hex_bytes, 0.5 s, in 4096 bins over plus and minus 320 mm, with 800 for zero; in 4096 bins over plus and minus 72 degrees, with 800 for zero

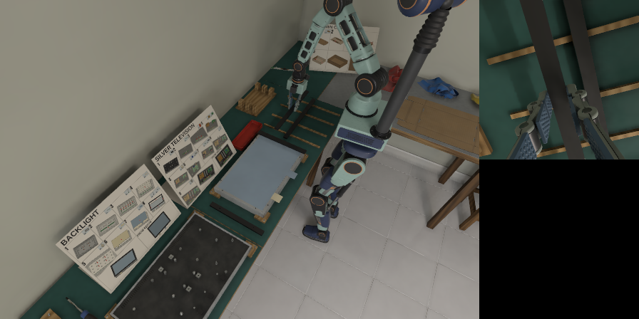R 314 1152 1384, 0 100 0, 84 0 -54, 23. Base. Camera 1226, 0 76 65, 100 0 0

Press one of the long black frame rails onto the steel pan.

5116827857EF80383DFFF800800800
